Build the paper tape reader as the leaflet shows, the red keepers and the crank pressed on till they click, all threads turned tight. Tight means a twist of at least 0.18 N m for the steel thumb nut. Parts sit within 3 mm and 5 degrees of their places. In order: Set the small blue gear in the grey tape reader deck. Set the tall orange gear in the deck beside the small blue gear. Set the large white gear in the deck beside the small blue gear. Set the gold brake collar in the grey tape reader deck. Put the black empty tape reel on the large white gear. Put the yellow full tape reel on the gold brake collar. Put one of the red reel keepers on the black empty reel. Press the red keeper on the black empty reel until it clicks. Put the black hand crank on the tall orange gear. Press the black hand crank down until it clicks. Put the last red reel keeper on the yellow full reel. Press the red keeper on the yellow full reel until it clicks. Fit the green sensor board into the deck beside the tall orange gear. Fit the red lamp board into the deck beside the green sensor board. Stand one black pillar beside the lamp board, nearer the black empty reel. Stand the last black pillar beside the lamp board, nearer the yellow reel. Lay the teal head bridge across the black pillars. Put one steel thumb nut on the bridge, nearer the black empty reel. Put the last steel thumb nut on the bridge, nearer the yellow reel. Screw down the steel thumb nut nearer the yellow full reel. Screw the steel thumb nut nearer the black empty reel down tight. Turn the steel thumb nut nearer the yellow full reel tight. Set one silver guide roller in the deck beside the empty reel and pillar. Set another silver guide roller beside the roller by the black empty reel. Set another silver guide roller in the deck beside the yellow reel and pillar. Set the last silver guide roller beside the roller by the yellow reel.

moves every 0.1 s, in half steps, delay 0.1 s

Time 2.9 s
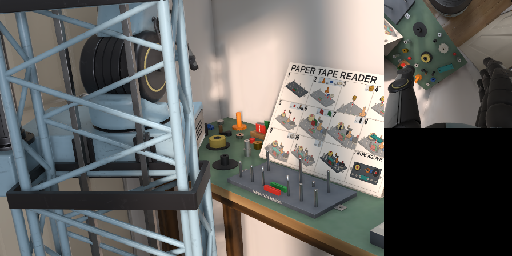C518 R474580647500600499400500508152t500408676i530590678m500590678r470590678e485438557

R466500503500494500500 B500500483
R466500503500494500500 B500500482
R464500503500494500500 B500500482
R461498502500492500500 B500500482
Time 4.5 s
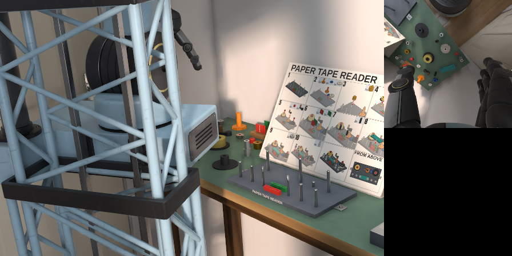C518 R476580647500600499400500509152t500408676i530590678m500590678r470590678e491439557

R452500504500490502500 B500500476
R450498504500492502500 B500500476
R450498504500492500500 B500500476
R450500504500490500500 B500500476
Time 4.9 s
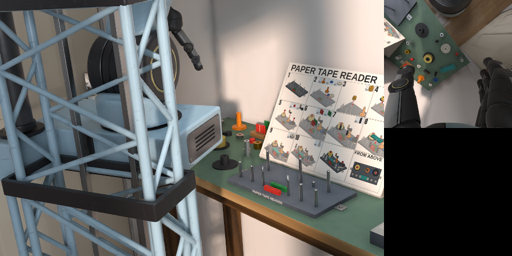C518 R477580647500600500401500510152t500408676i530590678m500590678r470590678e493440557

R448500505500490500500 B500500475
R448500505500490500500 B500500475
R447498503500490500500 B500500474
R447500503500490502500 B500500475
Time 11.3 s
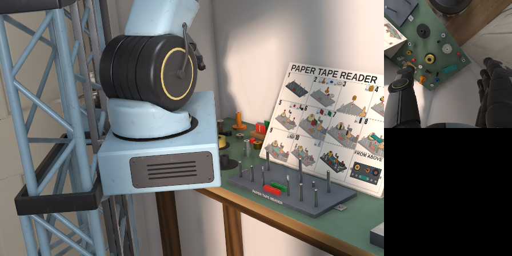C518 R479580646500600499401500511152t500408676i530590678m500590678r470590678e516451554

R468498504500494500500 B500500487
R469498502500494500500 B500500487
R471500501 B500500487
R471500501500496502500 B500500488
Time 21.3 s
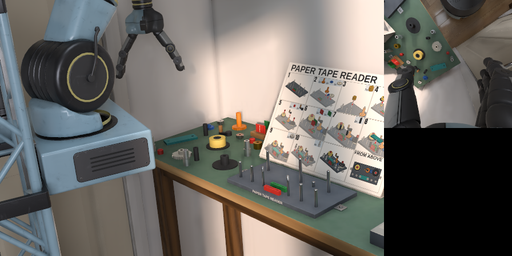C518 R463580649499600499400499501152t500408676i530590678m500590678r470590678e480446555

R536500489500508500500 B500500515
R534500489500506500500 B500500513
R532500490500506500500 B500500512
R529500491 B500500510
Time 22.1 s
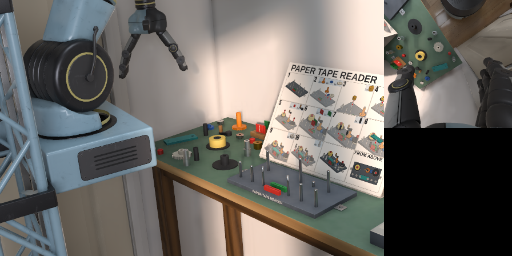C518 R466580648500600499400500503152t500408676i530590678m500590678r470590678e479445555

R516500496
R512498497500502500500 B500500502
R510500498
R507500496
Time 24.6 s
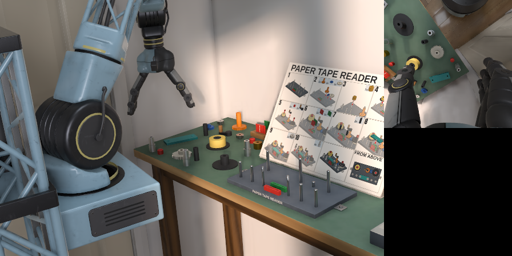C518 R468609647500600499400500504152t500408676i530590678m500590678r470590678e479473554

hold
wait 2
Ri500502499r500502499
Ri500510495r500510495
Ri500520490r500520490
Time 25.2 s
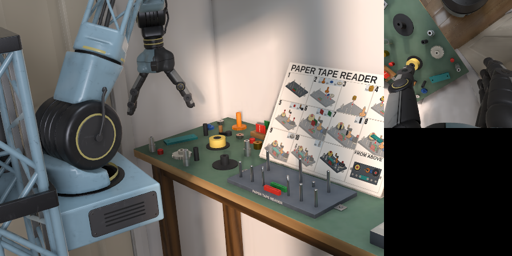C518 R468609647500600499400500504152t500408676i530591678m500590678r470591678e479473554

Ri500523487r500523487
Ri500524484r500524484
hold
Ri500511491r500511491
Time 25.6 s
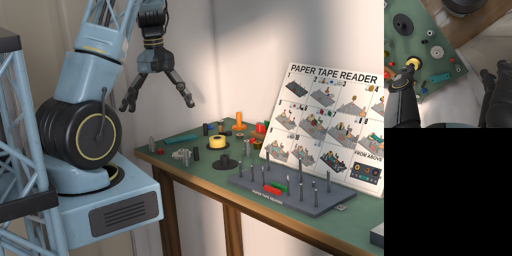C518 R468609647500600499400500504152t500407676i530617663m500590678r470617663e479473554

Ri500505496r500505496
hold
R502500501t500503500m500497500
R506500509t500507500m500494500
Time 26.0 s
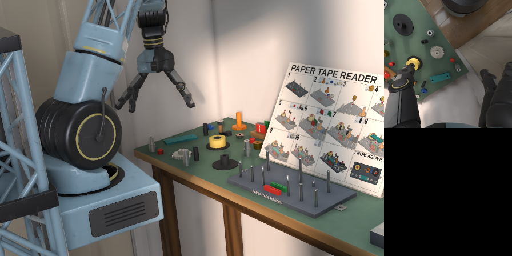C518 R468609647500600499400500504152t500407676i530625657m500590678r470625657e479473554

R510502514t500509500m500491500
R513504517t500510500m500490500
R514506521t500510500m500489500
R517506525t500509499m500489499
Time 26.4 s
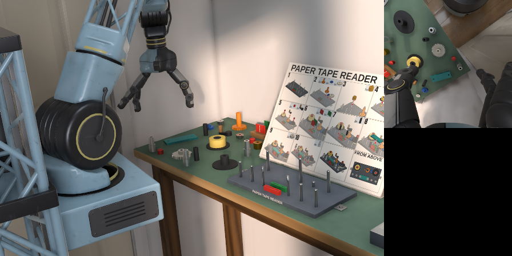C518 R470609650499600499400499504138t500418676i530625657m500579679r470625657e481475555

R517508525502500500500t500507499m500490499
R517510527504498501500t500506499m500490499
R517512527506496500500t500506500m500490500
R519514528506496500500t500507500m500489500
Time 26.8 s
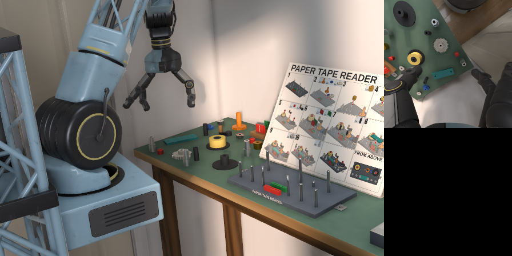C518 R474611656499600501400499504116t500427676i530625657m500566678r470625657e483478559

R518514529506496500500t500508500m500488500
R518514529506496500500t500509500m500488500
R517516527506496500500t500509500m500488499
R517516527506496500500t500509500m500488494
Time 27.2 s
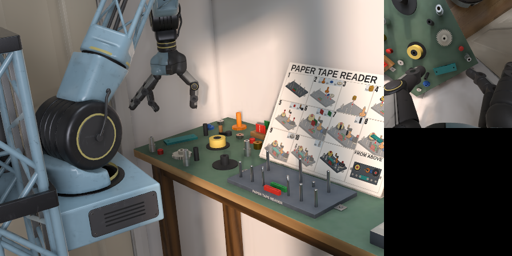C518 R477614662499600505400499501094t500435676i530625657m500552678r470625657e486481562

R517516527506496500500t500509500m500488489
R517516527508496500500t500509500m500489485
R518518529508496500500t500509500m500490488
R517518527506496500500t500509498m500496493
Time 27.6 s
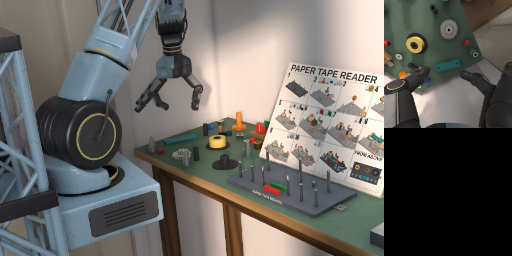C518 R481618668498600509400498498068t500444676i530625657m500536665r470625657e490485565

R515518527507496502500t500510493m500497498
R517518527507496502500t500511487m500497499
R517516527508496500500t500511484
R515518527506496500500t500511488
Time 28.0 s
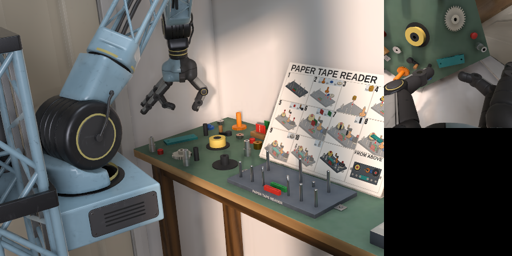C518 R484621673496599513400497495050t500458668i530625657m500531660r470625657e493489567

R513518528506496500500t500508495m500497499
R517518527507496502500t500506503i500497502m500486495r500497502
R517518525507496502500t500496503i500499500m500499500r500499500
R517518527506496500500t500498498i500501499m500503501r500501499
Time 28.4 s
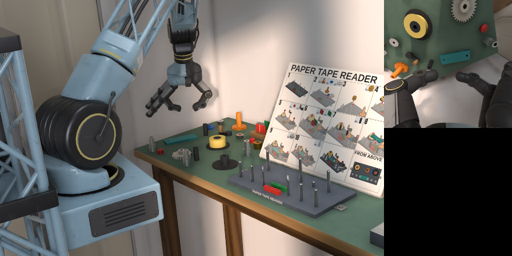C518 R488625679495598517400496492033t500467660i530623658m500524658r470623658e497494570

R515520527508496500500t500500497
R515518527508496500500
R517518525507496502500t500502499
R517518527507496502500
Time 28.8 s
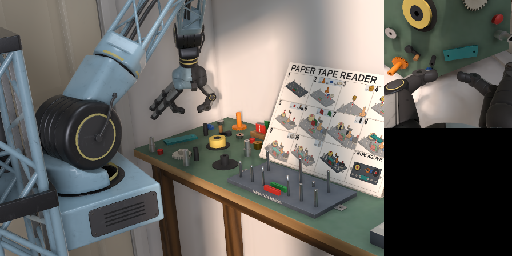C518 R491629685494597522401496489040t500466658i530625656m500529660r470625656e500498573

R517520527507496502500t500502500
R515518527506496500500
R517518527506496500500
R515520525506496500500
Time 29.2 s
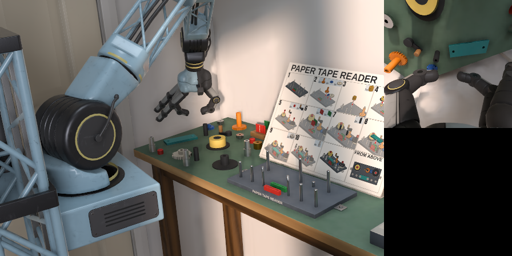C518 R494633690492596525401496486038t500468658i530625656m500529660r470625657e504504575

R517518527507496502500
R517518527507496502500
R517518527
R515518527
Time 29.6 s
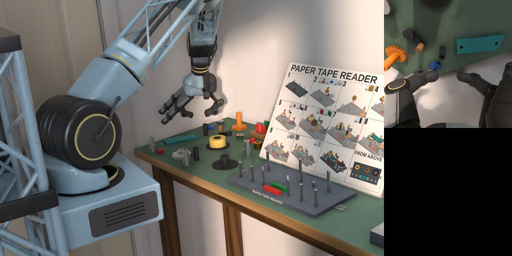C518 R498637696490595529402495483038t500468658i530625657m500529660r470625657e508510577

R513516528502500500500
R515518527
R517516525
R514514523
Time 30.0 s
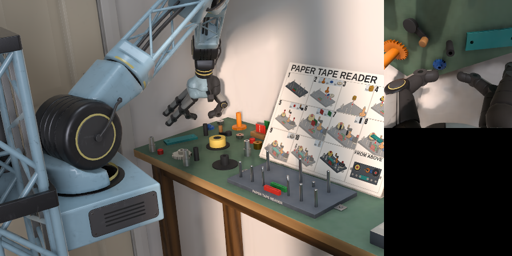C518 R501641701490595529402495482038t500468658i530625657m500529660r470625657e509516581

R514512521
R511510520
R508512515
R504512507
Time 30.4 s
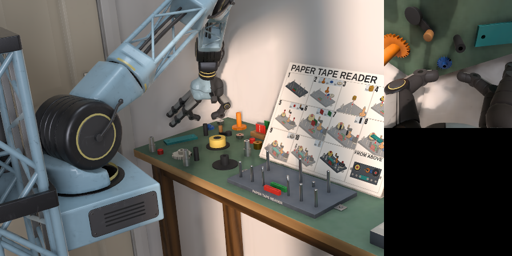C518 R503644706490595529402495482038t500468658i530625657m500529660r470625657e510522584

R502510501
hold
hold
hold
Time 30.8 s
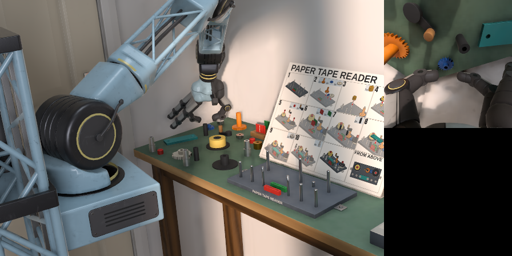C518 R504645706490595529402495482038t500468658i530625657m500529660r470625657e510523585

R505512495
R510526491
R510532491
R503526497
R500514498
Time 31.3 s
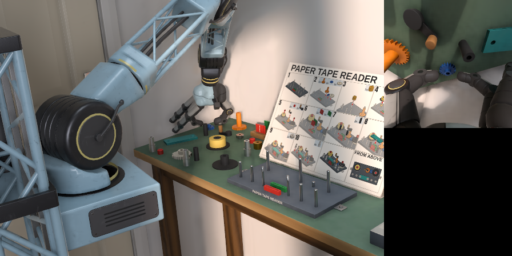C518 R505649705490595529402495483038t500468658i530625657m500529660r470625657e511525585

hold
hold
Rt500502500m500499500
Rt500505500m500495500
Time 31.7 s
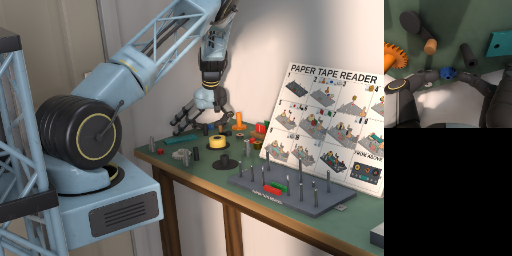C518 R505651705490595530402495483038t500468658i530625657m500529660r470625657e512526586

hold
Rt500504500
Rt500503500m500495501
Rt500503500
Rm500500501
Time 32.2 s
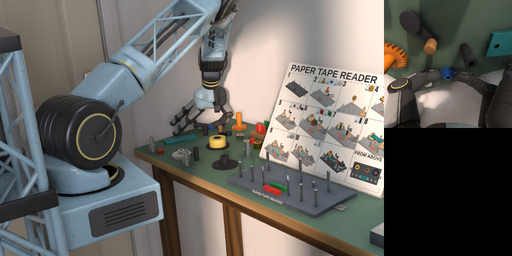C518 R505651705490595530402495482028t500473658i530625657m500524660r470625657e512526586

R500500500t500500499i500498502m500498499r500498502
Ri500494505m500497498r500494505
Rt500501499i500493506m500495498r500493506
Rt500502499i500494505
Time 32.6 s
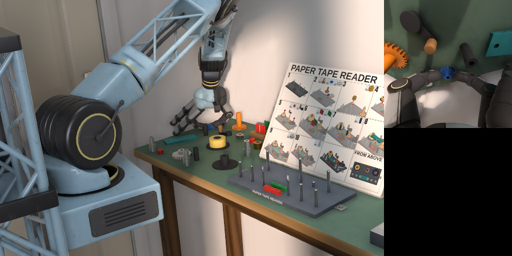C518 R505651705490595530402495482027t500473658i530623658m500523660r470623658e512526586

Ri500494505m500497499r500494505
Ri500494505r500495504
R501496498i500495504
R502476491i500497502
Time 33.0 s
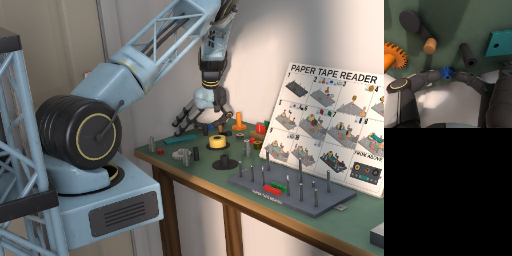C518 R505651705490595529402495482026t500473658i530619662m500522660r470616664e512526586

R505454480
R515438453i500499501
R527436425500498502500i500497502
R534442407
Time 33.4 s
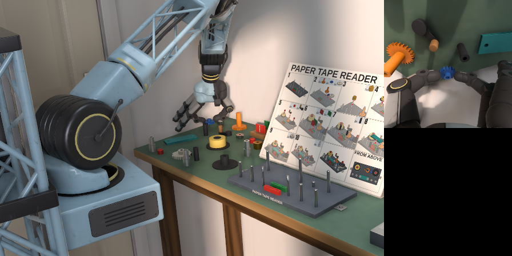C518 R506644701490595530402495482026t500473658i530616664m500523660r470614666e512519580

R537450400499498502500i500499500
R538460398499498502500i500499501
R542464397i500498501
R543468394499498502500
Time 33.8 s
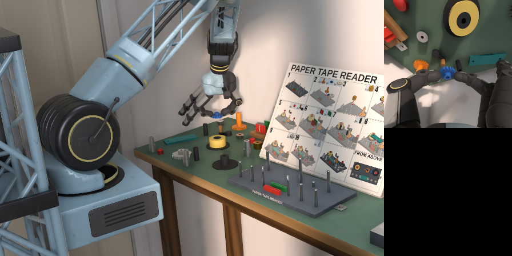C518 R513633681489595530402494481026t500473658i530613666m500522660r470614666e518506562

R543470394497498503500i500499500
R543474392497498505500i500499500
R545474392499498504500
R543476392
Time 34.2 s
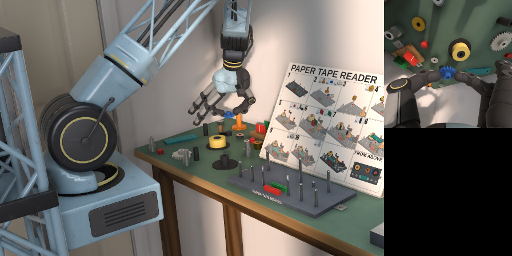C518 R522627660487595529402493480026t500473658i530610668m500522660r470614666e522498543

R543480394499498502500
R545484394497498503500
R547484393
R545486392499498502500
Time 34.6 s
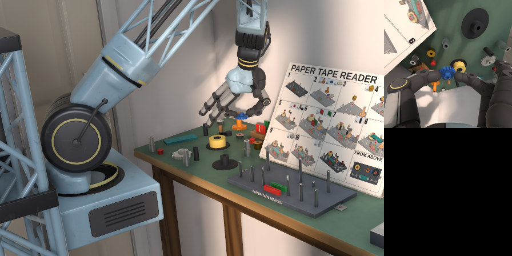C518 R531622638486595529403492479026t500473658i530609668m500522660r470614666e524493523

R545488392499498504500
R547490393499498504500
R547494393499498502500
R547496393499498502500
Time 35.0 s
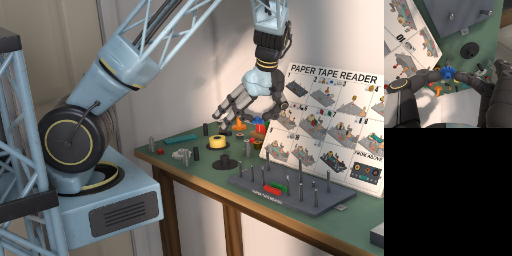C518 R540620616483594529403490478026t500473658i530609668m500522660r470614666e525491503

R545498394499498502500
R547504393499498502500
R548506395499498502500
R550512397499498502500
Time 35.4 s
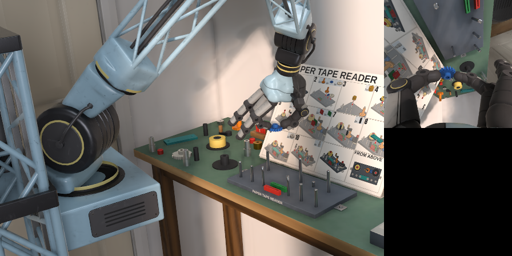C518 R550619594482594528403489476026t500473658i530609668m500522660r470614666e524491485

R550520397
R549530401
R547540408498500500500
R543562423
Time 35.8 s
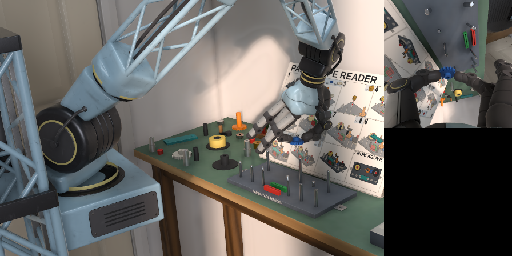C518 R560623572481594528404488475026t500473658i530609668m500522660r470614666e524496469

R538578445
R524578473
R512562497
R501536506
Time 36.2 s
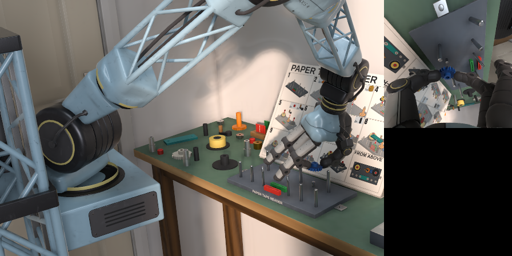C518 R567637560480594528404487475026t500473658i530609668m500522660r470614666e530505463

hold
hold
hold
hold
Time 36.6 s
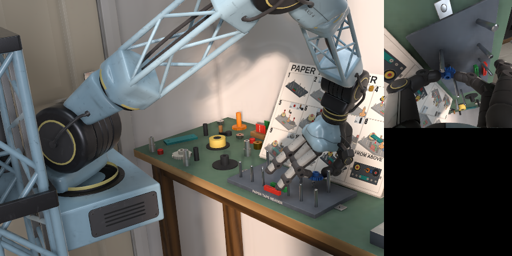C518 R568642561480594527404487476026t500473658i530609668m500522660r470614666e532507465

hold
R493504498500496500500
R491508496498494500500
R491510498
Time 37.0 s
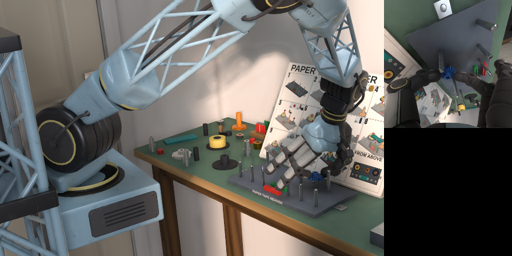C518 R567642561480594527404487474026t500473658i530609668m500522660r470614666e532507465

R496510501500498500500
R500512500
R500512498
R500512500
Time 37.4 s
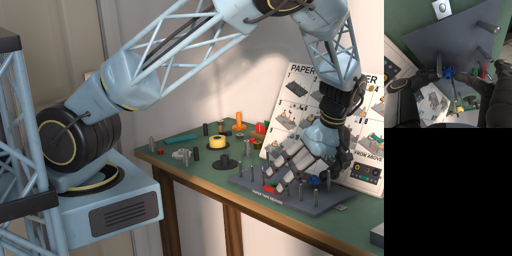C518 R566645561480594526405487473026t500473658i530609668m500522660r470614666e533508465

R500512500
R500514500
R500512500i500501500m500497499r500499500
hold
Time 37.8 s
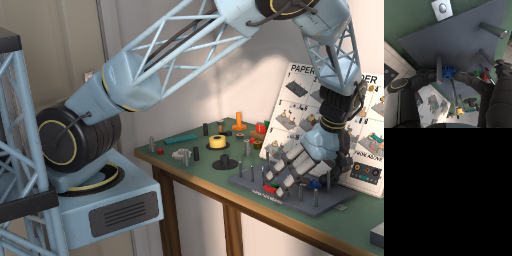C518 R566647560479594526405487473026t500474658i530609668m500522660r470614666e534510465

R500502500r500498501
Rm500496498r500497502
hold
Rt500501500m500497499r500499501
Rm500499500r500501499
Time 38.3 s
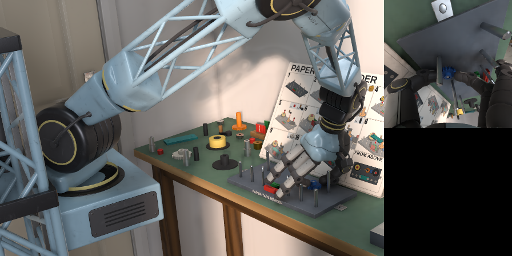C518 R566648560480594526405487473026t500474658i530611668m500523660r470611667e534510465

Rt500499500m500501500
hold
Rt500498500m500502500r500501499
Rt500498500
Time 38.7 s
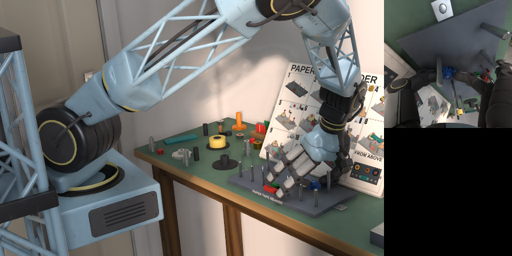C518 R566648560480594526405487473027t500473658i530611668m500523660r470612667e534510465

Rt500496500m500504500
Rt500493501i500505497m500506500r500504497
Ri500509493r500508495
Ri500510492m500503500r500508494
Rt500496500i500508493r500508494
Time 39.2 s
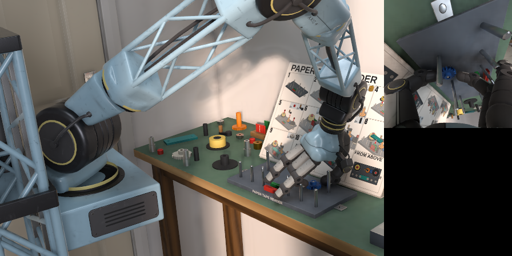C518 R566648560480594526405487473037t500468658i530615665m500529661r470616664e534510465

Ri500506495
Ri500504497r500505496
Rt500499501
Rr500502498
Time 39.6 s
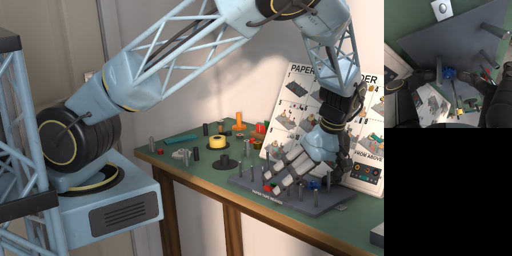C518 R566648560480594526405487473041t500466657i530624658m500530661r470623659e534510465

Rr500502498
Rt500500501
R499496502t500502501m500498500
R490472511t500506500m500495499
R483444521t500506500
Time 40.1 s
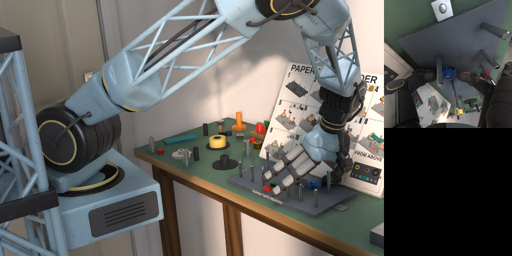C518 R566647561480594526405487473040t500466658i530625657m500530661r470622659e534510465

R469424539t500505500
R461418557t500499500
R457422575t500500499i500498502m500497499r500499500
R456430585t500501499i500500499m500499500r500502498
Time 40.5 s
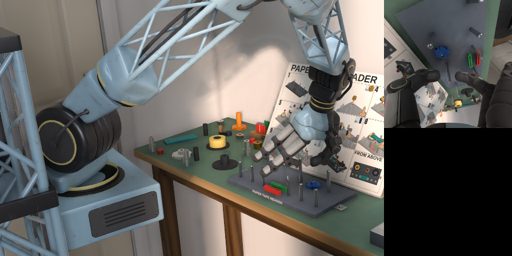C518 R561634568480594526405487473031t500471658i530624657m500525660r470622659e528501469

R458442593500508500500t500501500i500500499m500499500
R459452599498516499500t500502500i500498501m500498500r500502498
R458460603497524497500t500501500i500503497m500500501r500505496
R460468609497532495500t500502500
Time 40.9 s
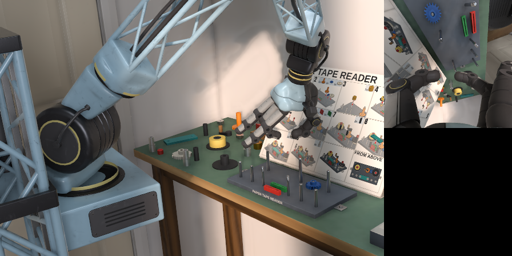C518 R552621586482595526403488478029t500471658i530619662m500524659r470620661e524492481

R464474610495536495500i500509492m500502500r500505496e476468595
R464480612495536495500m500501500r500504496e494492584
R469490613495534495500i500505496e509510578
R469494615495536495500i500502498e517520582
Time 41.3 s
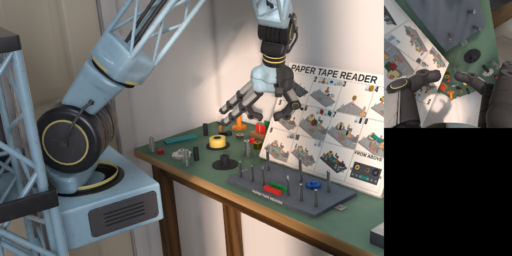C518 R544616609491596525401490503028t500473658i530623659m500524660r470623658e519485501

R470498619493536496500r500501499e523530589
R474504616493536496500e527538592
R476508609495534497500e529548590
R480512602495530497500e524548587
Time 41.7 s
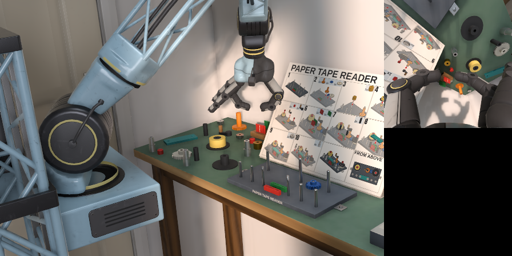C518 R539615633500598521404494528028t500473658i530625657m500524660r470625657e524491519

R483514597495530497500e506540597
R486518599493530498500e488532608
R485520603493530498500e479534615
R488524608493530498500e478544617
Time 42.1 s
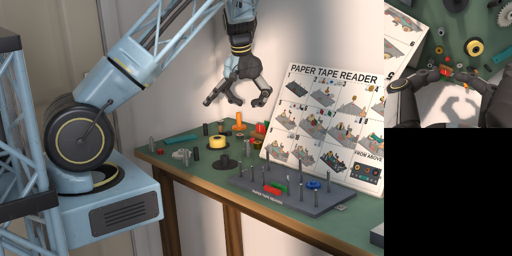C518 R535618654505599516413497549028t500473658i530625657m500524660r470625656e526500539

R489530612496524499500
R492534614500512498500
R493538613501504498500
R497540610
